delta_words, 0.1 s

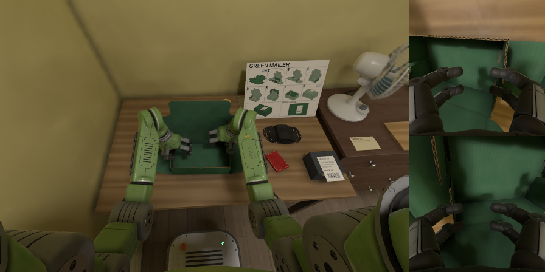R 70 720 444, -27 93 25, -96 -25 -11, 44, tips 18 -30 130, 18 30 131, -18 30 130, -18 -31 131. L -107 721 378, 30 95 0, -95 30 -4, 43, tips 19 29 130, 18 -30 131, -18 -31 131, -18 31 131. Base. Camera 807, 0 84 55, 100 0 0

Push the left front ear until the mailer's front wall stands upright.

R left 1 down 14 near 2 tipnear 1 tipleft 2 open 5t500495503i500501500m500500500r500500500 L left 1 down 12 away 11 tipaway 0 open 2t499502501i500500500m500500500r500500500 B500500500
